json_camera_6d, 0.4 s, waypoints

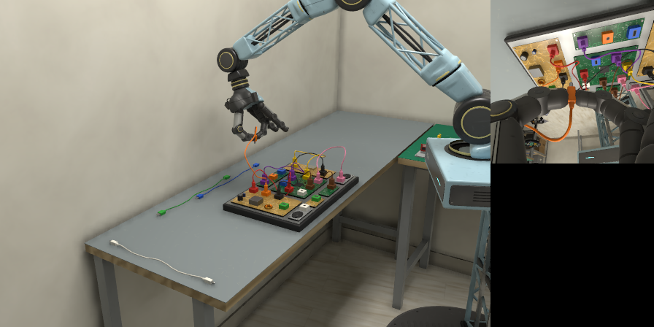R 36 -83 1709, 28 95 9, 76 -28 59, 4, tips 0 -16 157, 30 123 158, 0 12 160, -30 115 166. Base. Camera 739, -3 -93 -36
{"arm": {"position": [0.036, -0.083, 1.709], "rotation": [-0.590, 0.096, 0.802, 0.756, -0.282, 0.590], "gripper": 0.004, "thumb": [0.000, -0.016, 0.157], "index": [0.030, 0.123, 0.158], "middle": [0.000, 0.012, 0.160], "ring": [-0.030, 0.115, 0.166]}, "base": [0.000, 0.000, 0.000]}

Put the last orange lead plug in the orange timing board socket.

{"arm": {"position": [0.100, -0.078, 1.767], "rotation": [-0.233, 0.178, 0.956, 0.947, -0.182, 0.265], "gripper": 0.000, "thumb": [0.000, 0.006, 0.142], "index": [0.030, 0.127, 0.154], "middle": [0.000, -0.022, 0.134], "ring": [-0.030, 0.117, 0.163]}, "base": [0.000, 0.000, 0.000]}
